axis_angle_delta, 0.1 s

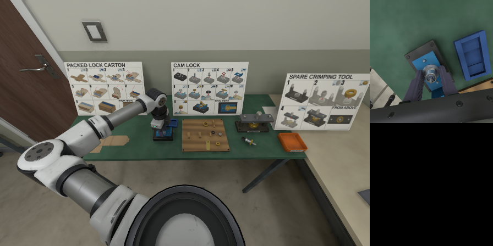R 684 113 45, -1 0 -100, 97 -25 -1, 31. Base. Head 0 50. Camera 247 0 633, 64 0 -77, 0 -100 0

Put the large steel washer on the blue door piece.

rotation: 0.38 0.84 0.37 0.1; gripper: 4.1
base: 0.0 0.0 0.0
